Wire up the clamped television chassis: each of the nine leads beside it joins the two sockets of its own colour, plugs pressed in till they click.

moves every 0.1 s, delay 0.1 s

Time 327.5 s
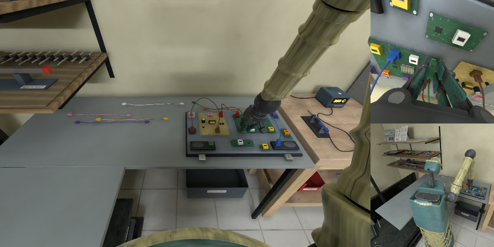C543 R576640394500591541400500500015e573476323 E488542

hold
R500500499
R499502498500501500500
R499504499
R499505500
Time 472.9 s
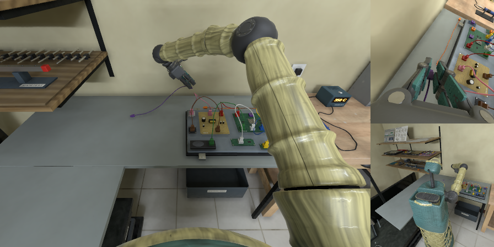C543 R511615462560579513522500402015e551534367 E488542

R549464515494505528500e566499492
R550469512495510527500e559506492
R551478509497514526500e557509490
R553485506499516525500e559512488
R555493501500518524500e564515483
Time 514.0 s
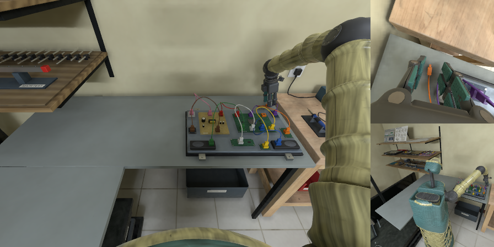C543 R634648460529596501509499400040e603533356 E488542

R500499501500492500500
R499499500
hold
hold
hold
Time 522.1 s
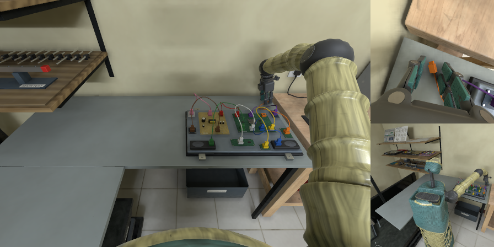C543 R634653470530595501507499400040e598546362 E488542

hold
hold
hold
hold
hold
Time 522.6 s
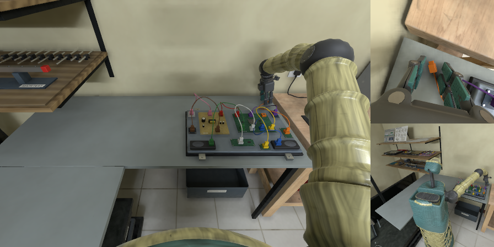C543 R634653470530595501507499400040e598546362 E488542

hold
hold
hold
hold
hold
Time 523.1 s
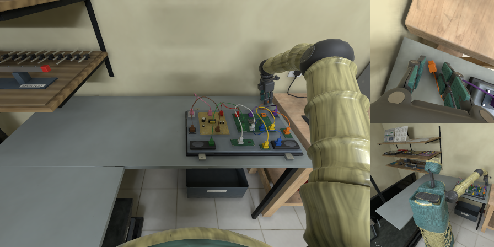C543 R634653470530595501507499400040e598546362 E488542

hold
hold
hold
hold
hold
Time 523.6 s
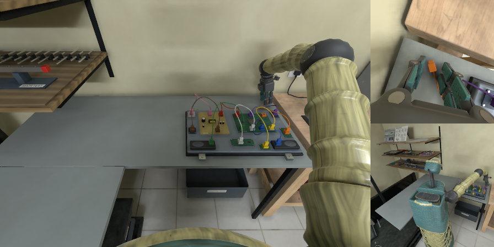C543 R634653470530595501507499400040e598546362 E488542

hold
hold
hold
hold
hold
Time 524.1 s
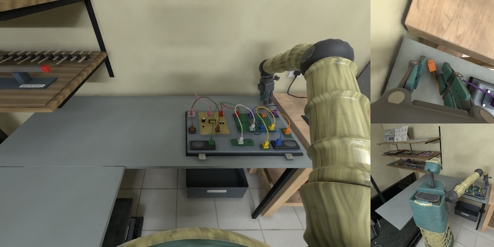C543 R634653470530595501507499400040e598546362 E488542

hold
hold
R499487500501495493500
R498475500502489486500
R495468500503486482500
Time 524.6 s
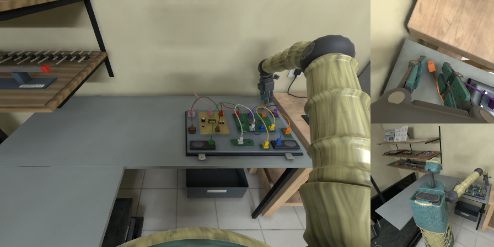C543 R634650470536593503512499401040e597544361 E488542

R495469499504485480500
R495472499506484479500
R498477498507484480500
R500488497507485481500e449478500
R500500497507486483500
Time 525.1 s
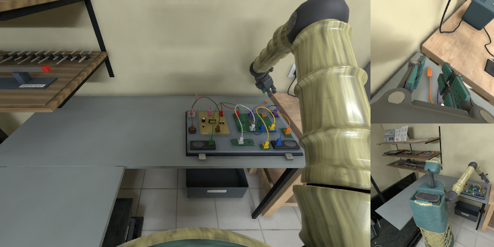C543 R633636470563573527540500408040e578523359 E488542

R499510498507488487500
R499515498506491490500
R499515498505493492500
R498514498504495494500
R499514498503497496500
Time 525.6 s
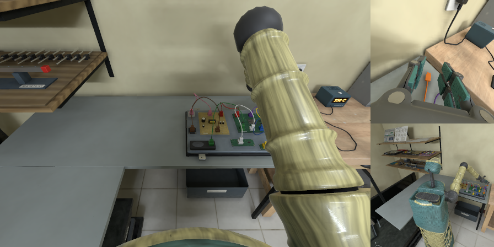C543 R634641469569555547557500418040e546529364 E488542

R500515498501498497500
R501511499
hold
R499499500501500500500
hold
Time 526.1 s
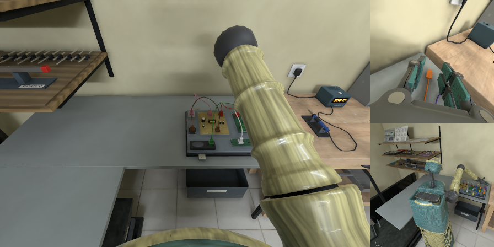C543 R634646468569552550559499419040e535540367 E488542

hold
hold
hold
hold
R500499499
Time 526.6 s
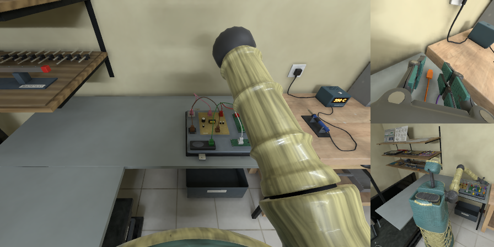C543 R634646468569552550559500419040e534540367 E488542

R502501500500501499500
R503503500500501499490
R503505501500501500500
R502505501500500500488
R501504501
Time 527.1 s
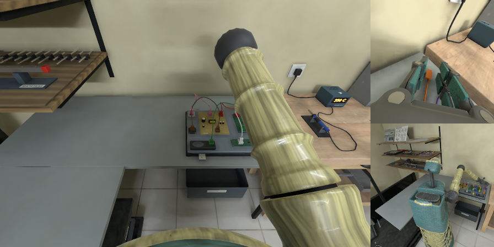C543 R635648469570551549558499418027e536541367 E488542

R501503502
R502503502
R502504501
R502505501
R502504501
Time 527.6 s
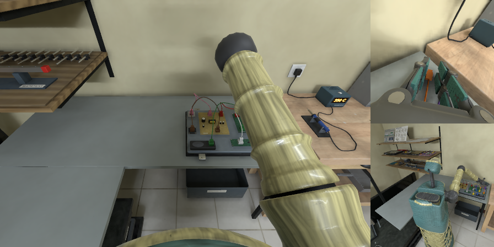C543 R636650470570551550558499419023e536544368 E488542

R502504501
R499499499
R499499499
hold
hold
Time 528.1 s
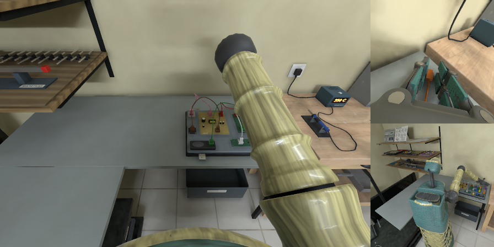C543 R636651470570551550558499419024e536545369 E488542

hold
R500500500
hold
hold
R499500499500500500476
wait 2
R500499500
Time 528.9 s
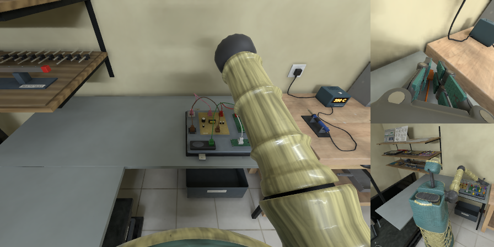C543 R636651470570551550558499419015e536545369 E488542

hold
hold
hold
R498484495
R496469490499499501500
